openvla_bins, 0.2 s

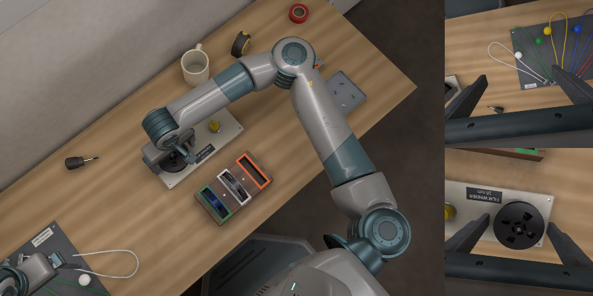R -137 24 1251, 0 28 96, -77 62 -18, 114. L -358 281 914, 0 27 96, -78 60 -17, 128. Base. Camera 1265, 0 -27 -96

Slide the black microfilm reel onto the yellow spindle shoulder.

128 128 128 128 128 128 147 128 128 128 128 128 128 255 128 128 128
